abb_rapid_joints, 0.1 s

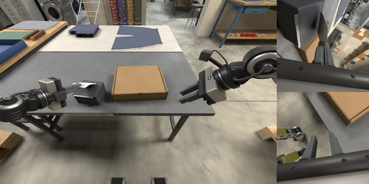R joints 58 71 -58 129 -87 63 -16, 373 -165 174, 20 54 -82, 94 -35 0, 30. L joints 85 86 -116 124 -31 -12 26, 459 267 141, 81 -45 -38, 40 -5 91, 0. Torso joints 409. Base. Head 0 48. Camera 119 0 480, 67 0 -74, 0 -100 0
T_ROB_R: MoveAbsJ [57.6,71.4,-57.8,129.3,-87.4,63.2,-16.3], vmax, fine, tool0;
T_ROB_R: g_MoveTo 29.8;
T_ROB_L: MoveAbsJ [84.8,86.3,-116.1,123.6,-31.1,-11.6,26.1], vmax, fine, tool0;
T_ROB_L: g_MoveTo 0.2;
Set_torso [408.7];
Set_base [0.0,0.0,0.0];
Set_head [0.0,48.0];

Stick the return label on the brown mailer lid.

T_ROB_L: MoveAbsJ [85.1,86.2,-116.2,123.6,-30.5,-11.7,25.6], vmax, fine, tool0;
T_ROB_L: g_MoveTo 0.0;
